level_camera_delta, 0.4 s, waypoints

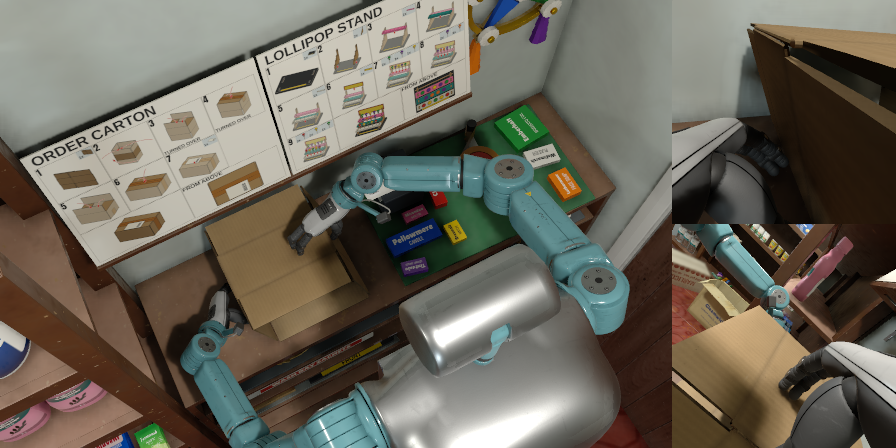R -116 1478 660, -17 98 -9, -88 -19 -44, 69, tips 15 5 124, 21 89 126, 4 89 125. L -284 1625 571, 61 72 32, 50 -4 -86, 68, tips 14 -6 124, 20 -89 125, 4 -89 126. Base. Camera 1648, -5 90 43, 100 5 0

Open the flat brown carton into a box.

R495505497500500499499t500500500i500500500m500500500 L494497455501501500447t503462494i500528497m500520498 B500500500
